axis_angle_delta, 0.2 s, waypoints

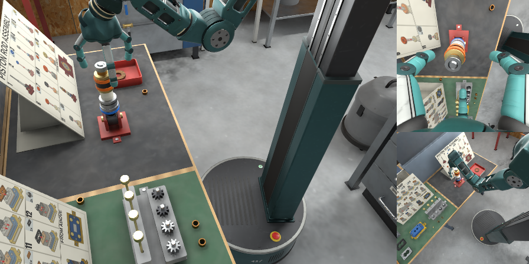R 524 107 1088, 0 0 -100, -98 21 0, 116, tips 0 -68 153, 57 33 153, -57 33 153. Camera 340 833 1609, -6 -68 -73, -100 4 4

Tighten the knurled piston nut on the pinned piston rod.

position: 1.5 -0.7 0.1; rotation: 0.04 -0.05 1.00 7.6; gripper: 9.8; thumb: 0.0 0.6 0.0; index: -1.1 -0.6 0.0; middle: 1.1 -0.6 0.0
